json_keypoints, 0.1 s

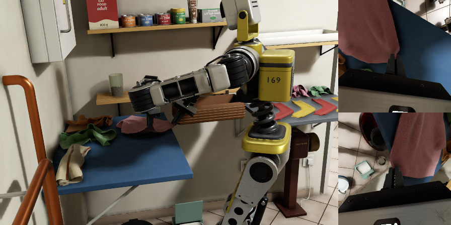R 418 -168 13, 53 21 -82, 76 31 57, 4. L 454 35 66, 18 -18 -97, -69 68 -26, 3. Base. Camera -185 1298 588, 37 -87 -31, -92 -38 -5
{"right": {"points": [354.4, -193.5, 111.0, 408.8, -171.5, 5.7, 427.1, -164.0, 19.4]}, "left": {"points": [431.7, 56.8, 181.8, 445.8, 42.8, 63.0, 461.4, 27.5, 68.8]}, "base": [0.0, 0.0, 0.000]}

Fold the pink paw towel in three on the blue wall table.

{"right": {"points": [354.4, -193.4, 111.0, 410.3, -170.8, 6.8, 425.5, -164.6, 18.2]}, "left": {"points": [431.6, 56.8, 181.9, 446.7, 41.9, 63.4, 460.5, 28.3, 68.5]}}
